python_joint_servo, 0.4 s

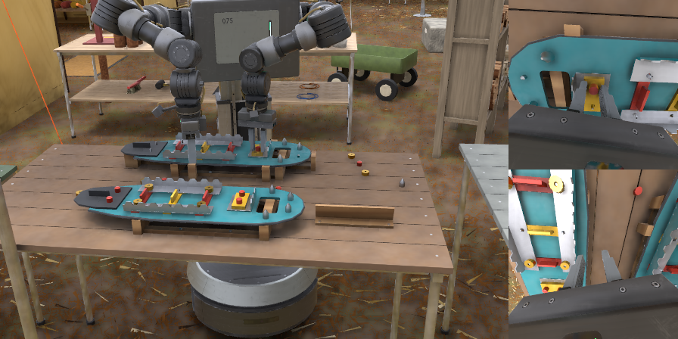R joints 109 24 -123 100 -62 13 -107, 539 -210 132, 0 0 -100, -100 -3 0, 32. L joints 98 -5 -111 114 -67 -1 1, 371 -4 76, 0 0 -100, -44 -90 0, 24. Torso joints 727. Base. Camera 2002 -195 734, -91 10 -41, 12 99 -3
right.servo_j([1.907, 0.411, -2.153, 1.742, -1.084, 0.226, -1.872])
right.gripper.move(0.032)
left.servo_j([1.707, -0.083, -1.933, 1.984, -1.175, -0.022, 0.013])
left.gripper.move(0.024)
torso.move(0.727)
base.move(0.000, 0.000, 0.000)

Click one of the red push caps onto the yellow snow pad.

left.servo_j([1.730, -0.077, -1.912, 1.999, -1.185, 0.001, 0.024])
